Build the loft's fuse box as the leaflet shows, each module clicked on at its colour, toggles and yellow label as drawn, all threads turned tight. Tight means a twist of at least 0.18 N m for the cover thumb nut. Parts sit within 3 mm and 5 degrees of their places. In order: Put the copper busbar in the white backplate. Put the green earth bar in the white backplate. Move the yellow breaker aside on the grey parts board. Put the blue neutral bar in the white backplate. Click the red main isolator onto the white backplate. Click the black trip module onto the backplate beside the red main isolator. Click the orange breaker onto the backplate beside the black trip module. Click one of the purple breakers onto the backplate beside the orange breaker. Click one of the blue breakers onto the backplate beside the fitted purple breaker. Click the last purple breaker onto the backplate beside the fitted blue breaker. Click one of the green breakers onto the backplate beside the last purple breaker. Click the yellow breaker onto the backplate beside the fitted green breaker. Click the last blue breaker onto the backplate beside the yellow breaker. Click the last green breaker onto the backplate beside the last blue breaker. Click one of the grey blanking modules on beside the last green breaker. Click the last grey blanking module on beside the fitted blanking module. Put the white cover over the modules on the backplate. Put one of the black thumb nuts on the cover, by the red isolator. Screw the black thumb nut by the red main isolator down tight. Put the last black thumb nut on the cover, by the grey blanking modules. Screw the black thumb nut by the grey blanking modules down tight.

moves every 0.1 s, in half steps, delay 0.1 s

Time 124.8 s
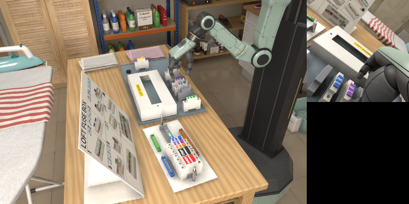C536 R525654520500600500403500474035t519519648i519593650m508553589r487548580e623646541

R500538500
R500530500
R500518500
hold
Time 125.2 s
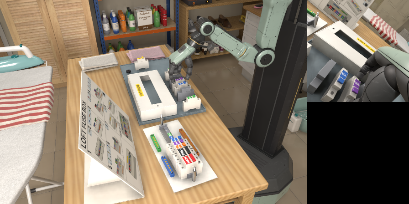C536 R525662521500600500403500474035t519519648i519593650m508553589r487548580e627646542

hold
Rt500501500i500498500
Rt500505500i500495500
Rt500508500i500491500
Rt500511500i501490500
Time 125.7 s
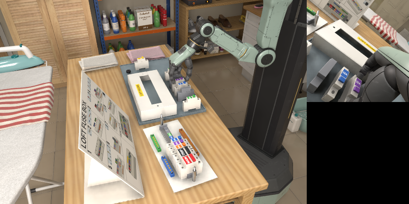C536 R525663521500600500403500474031t520521649i519590650m508553589r487548580e628646542

Rt500504500i500495500
Rt500503499i500494499
Rt501517496i502481495m500500497r500501497
Rt503530491i505469490m500499496r500500496
Rt503535489i506466488
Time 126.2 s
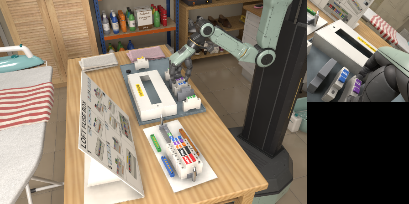C536 R525663521500600500403500474023t520526648i520584650m508553588r487549578e628646542

Rt503536489i506465488m500500496r500500497
Rm500500496r500500497
Rm500500496r500500497
Rm500500496r500500497
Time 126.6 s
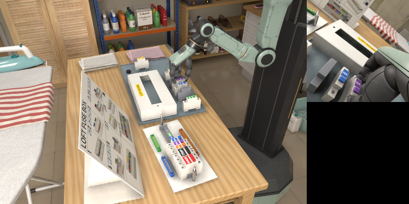C536 R525663521500600500403500474022t519527648i520584650m508552583r487549574e628646542

R500494500t504534490i506467489m500500496r500501497
R500470500t503533490i505468489m500500496r500501497
R500440498t503532491m500501497r500501497
R500414494t503531491i504469490m500501498
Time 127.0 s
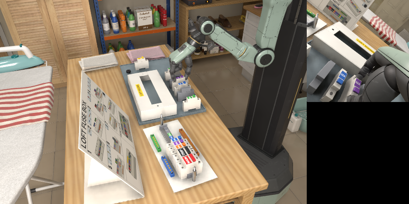C536 R525658521500600500403500474022t519527648i520584650m508552578r487550570e627646542

R497402484i505470490m500501498r500501498
R494412456t503530491m500501499r499502499
R491432426500498498500
R488454404500496498500
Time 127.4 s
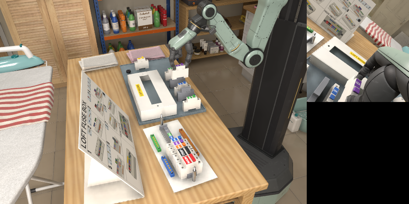C536 R524639514499600500403499474023t519527648i520584650m508554576r486551568e612645539

R487474394500496498500
R487486392
R487494392500496500500
R485498393
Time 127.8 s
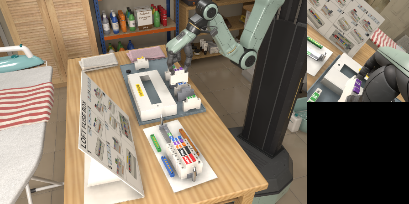C536 R521634491500600501404501472023t519527648i520584650m508554576r486552568e600641529

R485498393498496500500
R485498391
R485500393498498502500t504531491r500500499
R485500393498496502500
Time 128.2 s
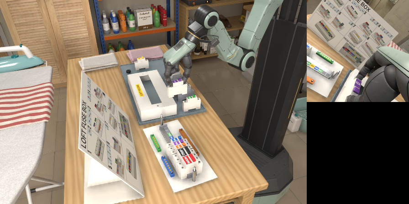C536 R518634467501600501405501470023t519527648i520584650m508554576r486552568e594637518

R485500393
R485506393498496500500
R485514395
R487528398498498502500
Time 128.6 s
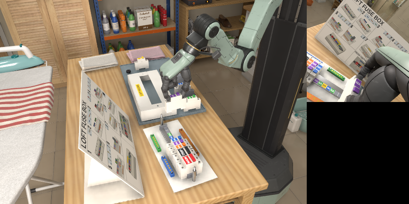C536 R514635443501600501406502467023t520527648i520584650m508554576r486552567e590631505

R490546408496498502500
R493570432
R496586456498498502500
R501580480
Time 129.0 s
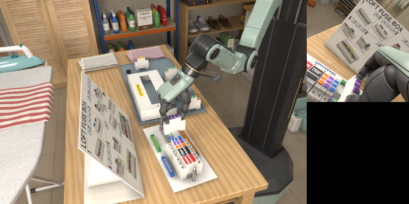C536 R512647425501600501406501466023t520527648i520584650m508554576r486552567e589627497

R500560494
R500532500
R500510502
hold
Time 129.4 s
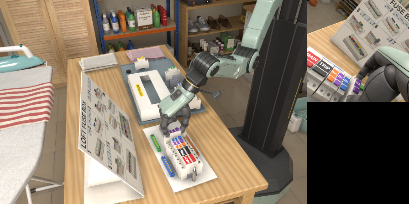C536 R512657423500600501406501466023t520527648i520584650m508554576r486552567e592629499

R500500502498500500500
hold
hold
R500500496
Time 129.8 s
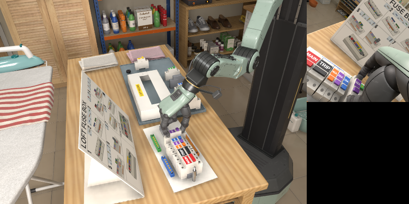C536 R512658423500600500406500466023t520527648i520584650m508554576r486552567e592629499

R502504490502500502500
R502510492
R502514496
R502516498
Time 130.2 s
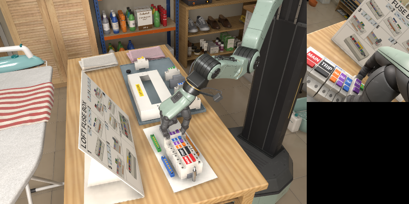C536 R513659422499600501406500466023t520527648i520584650m508554576r486552567e592629499

R502516500
R500518500
R500520502
R502522502
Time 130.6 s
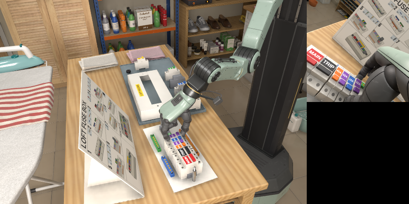C536 R513662422499600501406499466023t520527648i520583650m508554576r486552567e593629499

R502522502t502532490i505469490
R500522502
R500516502t503533490i506468490
R502502502
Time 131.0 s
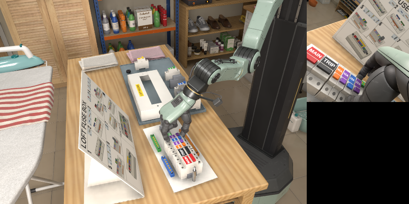C536 R513663422499600500406499466023t520527648i520584650m508554576r486552567e593630500

R502492502
R502490500
R502492498t501530491i503468489
Rt501529492i502470490
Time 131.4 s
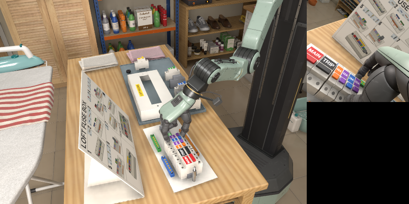C536 R513663422499600501406500466023t522528648i523584650m508554576r486552567e593630500

Rt501527492i502471491
Rt500521495i501478494
R500496500t501507499i502492499
R500498502t501500500i502500500
R502498502t501500500i502501500
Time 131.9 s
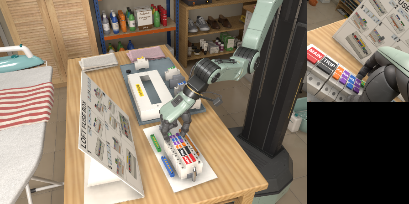C536 R513663422499600501406500466024t520527649i520584650m508554576r486552567e593630499

Rt501500500i501501500
Rt500499500
Rt500497500i500502500
Rt499493500i499506500m500499504r500499504
